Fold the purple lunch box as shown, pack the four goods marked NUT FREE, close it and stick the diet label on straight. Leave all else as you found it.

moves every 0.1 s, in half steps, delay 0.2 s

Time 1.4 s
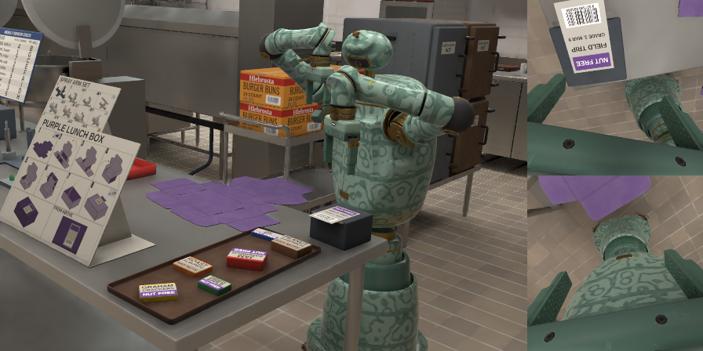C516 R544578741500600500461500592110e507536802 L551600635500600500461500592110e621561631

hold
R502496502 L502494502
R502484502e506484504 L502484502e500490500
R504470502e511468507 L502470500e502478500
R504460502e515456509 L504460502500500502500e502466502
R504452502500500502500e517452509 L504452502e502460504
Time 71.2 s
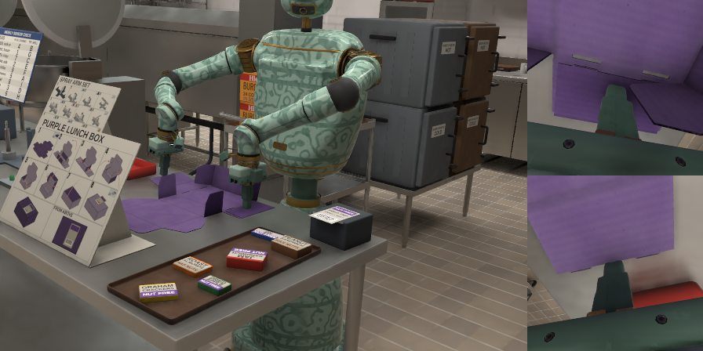C516 R420641743489599511431500427000e415573808 L492644676501600499568500573000e552555657

R509500493496498496500
R509492491487498485500
R511482489480500476500
R515474487483500483500 L496514506
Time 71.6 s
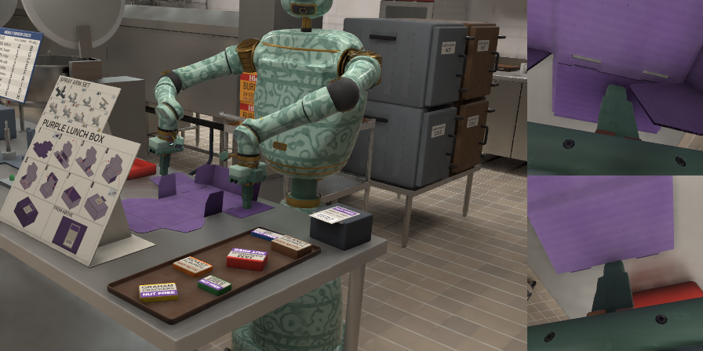C516 R420641743490599509432500427000e415573808 L492644676501600499568500573000e552555657

R517468483 L496514504
R522468480 L498514502
R526472476
R526480474 L500514500
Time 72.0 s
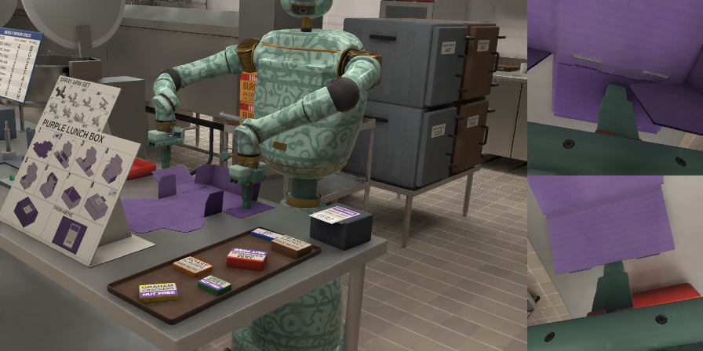C516 R422634741499600500432499427000e414571813 L492644676500600499568500573000e552555657

R526488474
R528500472500500498500 L502514498
R528512470
R533514467
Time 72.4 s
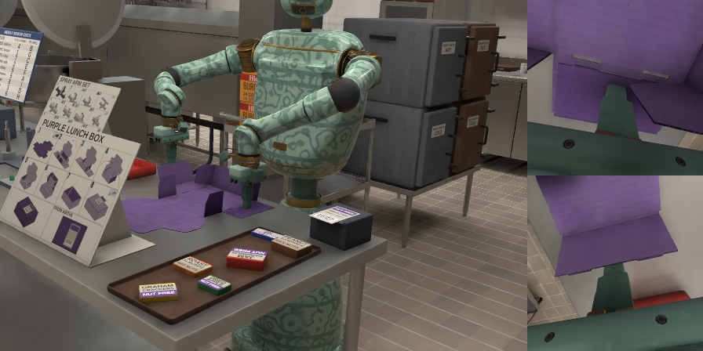C516 R428630736500600500432500427000e414570808 L492644676500600500568500573000e552555657

R539510463
R541514461
R539524463
R530534470 L502512498
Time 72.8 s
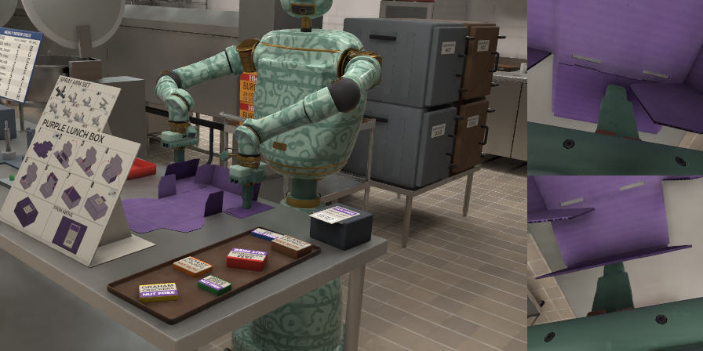C516 R436633729500600500432500427000e416572799 L492644676500600500568501573000e553555657

R522538478 L502510498
R513534487
R507528493 L502508498
R502518496
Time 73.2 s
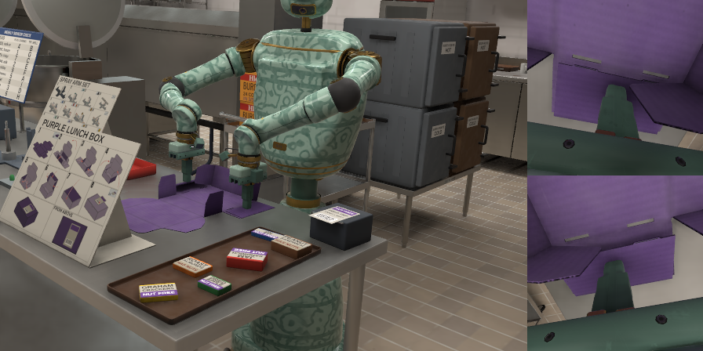C516 R442640723500600500432500427000e420577792 L492644676500600500568500573000e553555657

R502510500 L502506498
R500494500 L502494498
R498480502 L504478496
R489466509 L511462491
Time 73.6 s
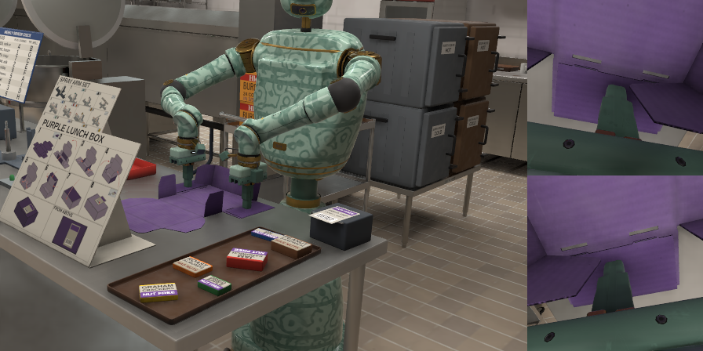C516 R443644722500600500432500427000e421579791 L492644676500600500568500573000e553555657

R480456520 L521454484
R467458531 L534458471
R459466541 L543466459
R454466542 L546466458
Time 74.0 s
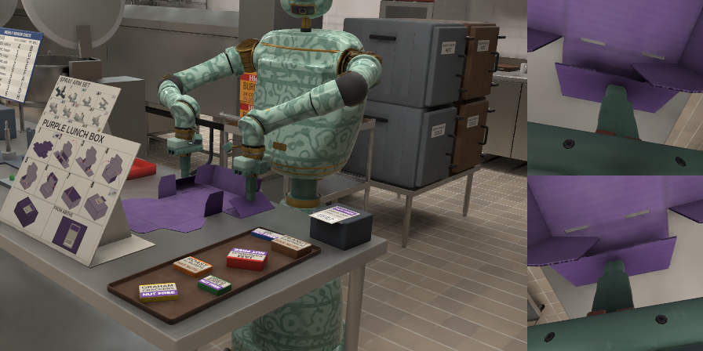C516 R439635725500600500432500427000e418575793 L495636672499600500568501573000e557550655

R459462539500502500500 L543462463500498500500
R474468524500520498500 L528464476498480504500
R491478509500542498500 L511472493497460508500
R500484502502564496500 L500476500495436514500
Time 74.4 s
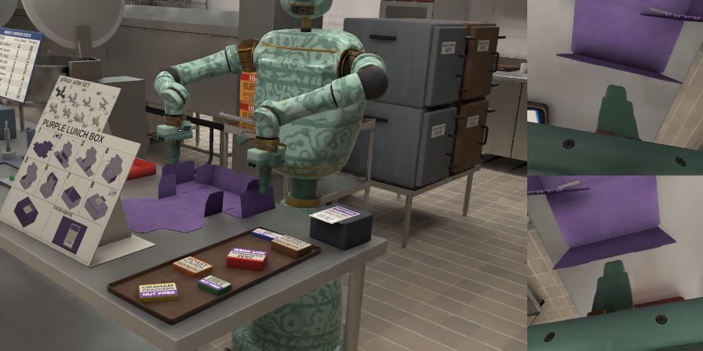C516 R430628734500600499430500429000e414569804 L504628664498600500566501575000e570545653

R500482500502582496510 L498476504495418518510e514474501
R502478498502594496500 L497480514494408520500
R504480496500598496521 L492488521494406520516
R509488493500598496500 L490500525494404522500
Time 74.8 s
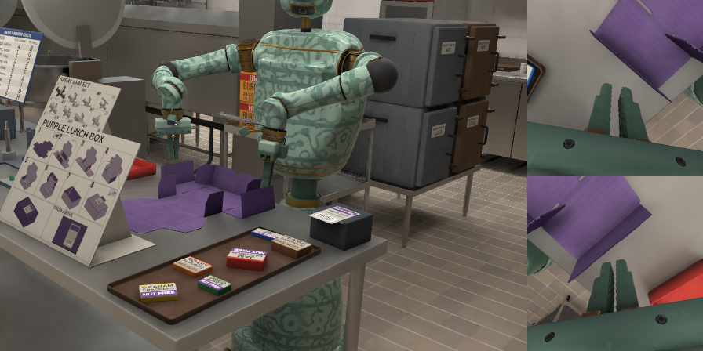C516 R430623734502600499403502475010e413564805 L505622664489599492519510598010e575540652

R513498491500592496518 L490506525492408519518
R513504489500584496500 L490508523495418518500
R511506489500572496500 L492506521495428518500
R508504495500542498500 L495504512497456510500
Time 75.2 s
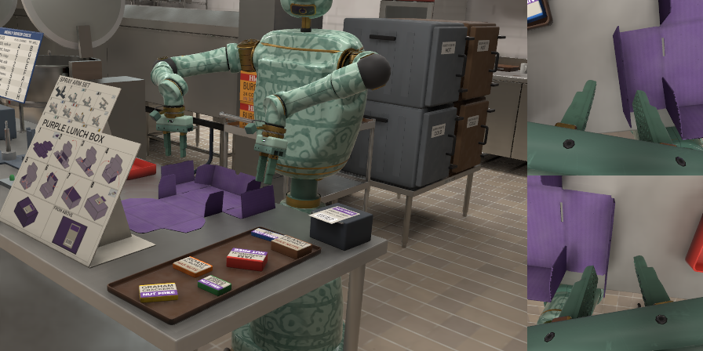C516 R432622732504600497411504546044e412560804 L502622669485596476449513585044e570538653

R504500498500514498500 L500502504500484504500
L502500502
R500500500500500500500
R500500502
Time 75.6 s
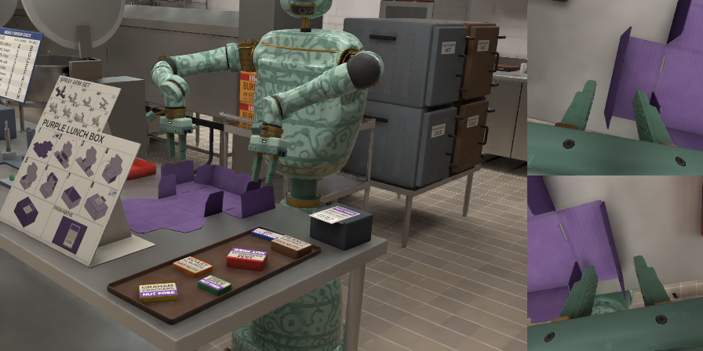C516 R433622731504600496427506568044e412560803 L501623671486594470427510567044e564538654

hold
hold
hold
R502526496498500500496e504522502 L491526491496500496496
R502550494498500498494e508538499 L481550484493500491493
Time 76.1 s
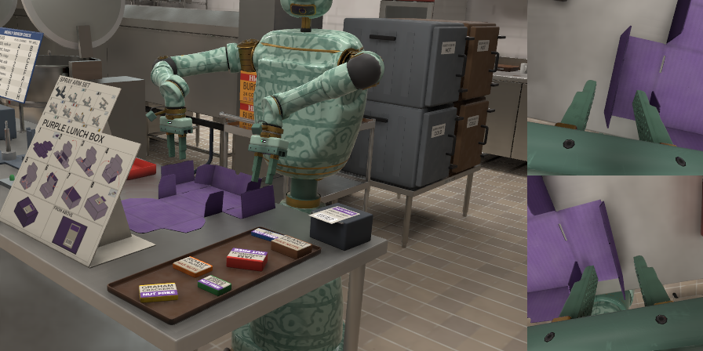C516 R433622731504600496427506568044e412560803 L501623671485594470427510567044e564538654

R500550494 L483548485495500494500
R500538496498500500492 L491534487498500498493
R502520500 L500520494
R504508502500500500470 L502508498500500502470
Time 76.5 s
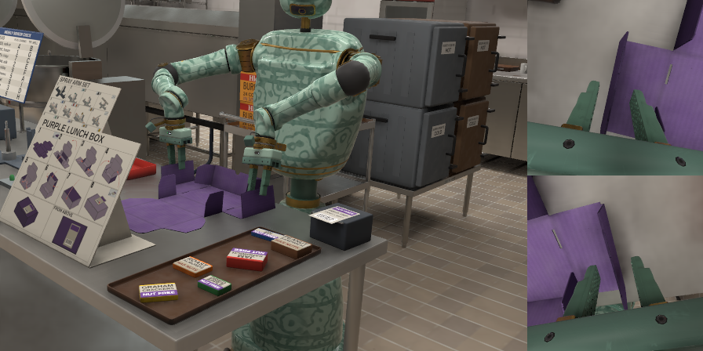C516 R433632730505600496427507568030e413566802 L498632668490594467427516567030e558543655

hold
R500502500 L498500500500500500500
hold
hold
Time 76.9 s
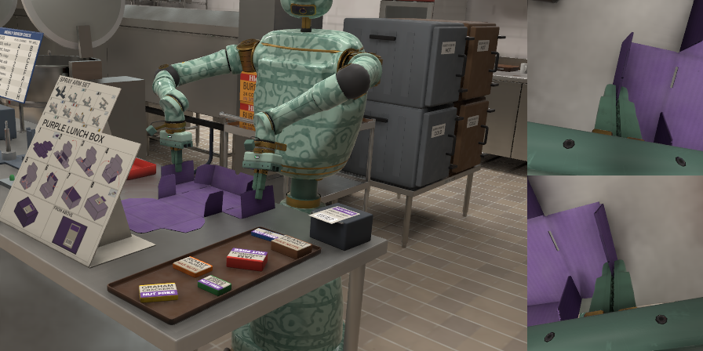C516 R433634730505600496427507568001e414567802 L499634667490594467427516567001e558545655

hold
R502500498500500500500
R506494496505500506500 L498494506498500498500
R511484493513500515500 L495484508493500493500
R515470487518498520500 L489470513491500489500
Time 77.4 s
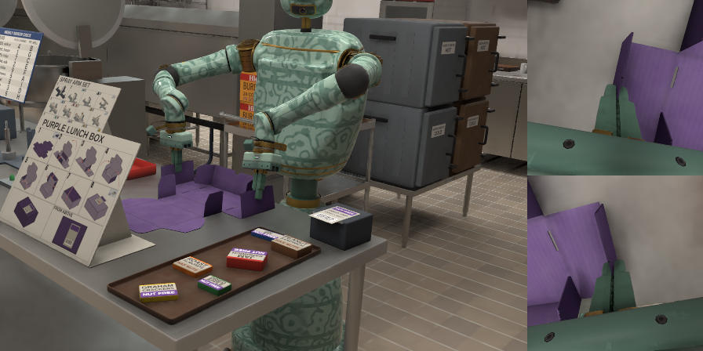C516 R433634730504600497427505568001e414567802 L498634667490594466428517567001e557545655

R519460485522498522500 L484460519491500487500
R526456482520500524500 L480458526491500489500
R530458476518500522500 L476460530491500491500
R532464473517498517500 L473464534493500491500
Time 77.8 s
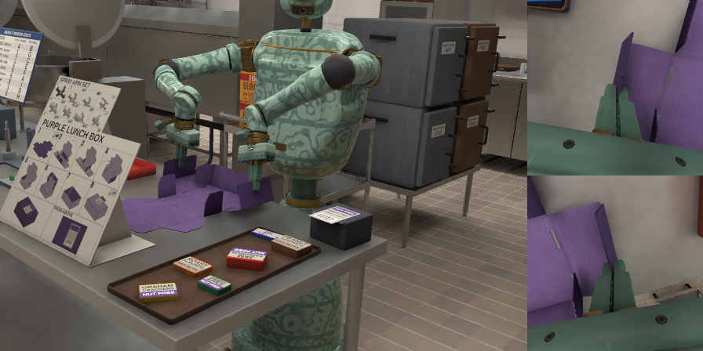C516 R436627728486598513428481567001e415561789 L496627670500591457430530564001e548540658

R532472474513498513500 L471472532496500494500
R530482478509500509500 L476482528498500496500
R523490484505500506500 L480490522500500498500
R515496489 L487496515
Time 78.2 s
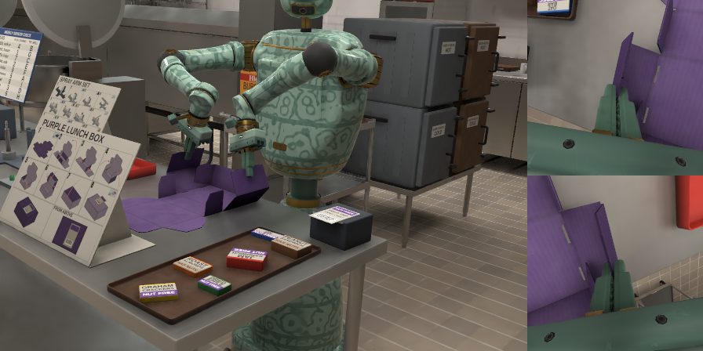C516 R442620723472592526432461562001e422551771 L491620676507587451432541561001e536533665

L495502508
R498508504 L504508498
R491514513 L513514491
R485518517495500494500 L517520487505500506500
